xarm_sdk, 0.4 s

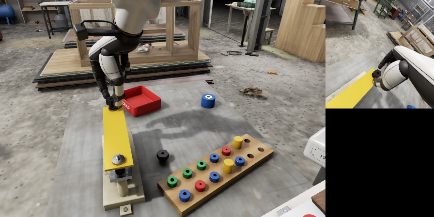R 640 -449 1006, 0 0 -100, 10 -100 0, 25, tips 22 34 177, 21 99 178, 9 62 105, -14 57 93, -31 55 85. Base. Camera 815 68 1284, -48 -71 -52, -83 56 -1
arm.set_servo_cartesian([639.7, -448.7, 1006.1, -179.9, 0.1, 5.6])
arm.set_gripper_position(159)
arm.move_thumb(21.5, 33.8, 176.5)
arm.move_index(21.5, 99.5, 178.3)
arm.move_middle(8.9, 61.6, 105.1)
arm.move_ring(-13.8, 57.4, 93.4)
arm.move_little(-30.6, 55.2, 84.8)
base.move(0.0, 0.0, 0.0)

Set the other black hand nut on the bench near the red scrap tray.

arm.set_servo_cartesian([640.7, -448.5, 1004.9, -180.0, -0.1, -0.5])
arm.set_gripper_position(109)
arm.move_thumb(21.5, 38.9, 176.5)
arm.move_index(21.5, 93.2, 178.3)
arm.move_middle(8.9, 61.6, 106.1)
arm.move_ring(-13.8, 57.4, 94.4)
arm.move_little(-29.6, 55.2, 84.8)
base.move(0.1, -0.1, 0.0)
